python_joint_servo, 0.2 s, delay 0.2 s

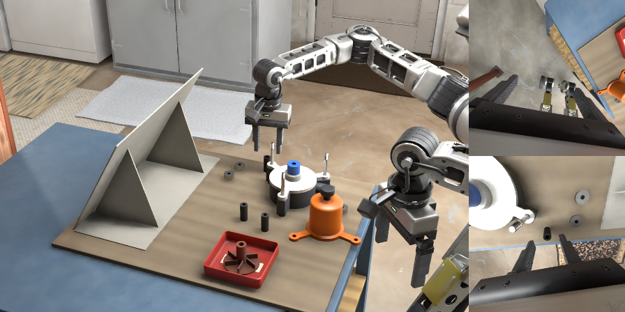R joints 119 72 -121 92 -81 87 -40, 430 -432 85, 0 0 -100, 85 -53 0, 48. L joints 128 44 -108 95 118 -97 49, 434 213 233, 0 0 -100, 0 -100 0, 110. Torso joints 348. Base. Camera 949 947 963, -25 -81 -52, -95 30 -1
right.servo_j([2.084, 1.254, -2.113, 1.605, -1.415, 1.516, -0.704])
right.gripper.move(0.048)
left.servo_j([2.238, 0.767, -1.888, 1.666, 2.051, -1.691, 0.852])
left.gripper.move(0.110)
torso.move(0.348)
base.move(0.000, 0.000, 0.000)

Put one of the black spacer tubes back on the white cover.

right.servo_j([2.071, 1.251, -2.116, 1.605, -1.421, 1.497, -0.699])
